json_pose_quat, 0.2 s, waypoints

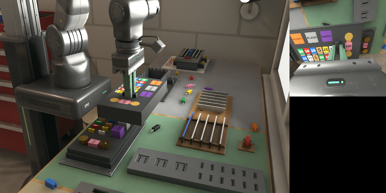R 411 -188 141, 0 1 -100, 3 -100 -1, 11. Base. Camera 727 -824 466, -35 83 -43, 92 39 0
{"arm": {"position": [0.411, -0.188, 0.141], "rotation": [0.005, -1.000, -0.017, -0.002], "gripper": 0.011}, "base": [0.000, 0.000, 0.000]}

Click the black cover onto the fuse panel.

{"arm": {"position": [0.388, -0.247, 0.141], "rotation": [-0.001, -1.000, -0.026, 0.001], "gripper": 0.000}}
